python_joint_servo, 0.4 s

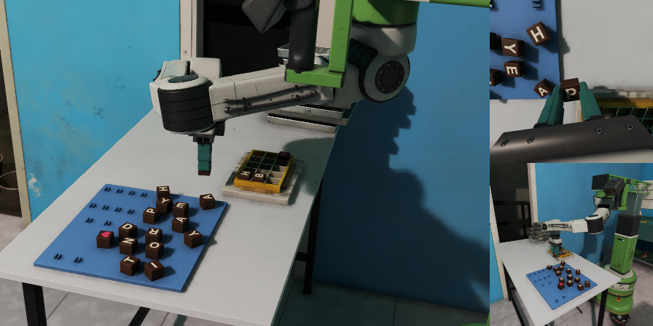R joints -39 84 101 112 -80 -82 95, 704 -119 96, 0 0 -100, 19 -98 0, 29. Torso joints 386. Base. Camera 288 1256 811, 20 -87 -45, -97 -24 4
arm.servo_j([-0.673, 1.474, 1.767, 1.947, -1.403, -1.424, 1.655])
arm.gripper.move(0.029)
torso.move(0.386)
base.move(0.000, 0.000, 0.000)

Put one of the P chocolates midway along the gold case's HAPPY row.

arm.servo_j([-0.373, 1.436, 1.756, 1.997, -1.366, -1.460, 1.459])
arm.gripper.move(0.027)
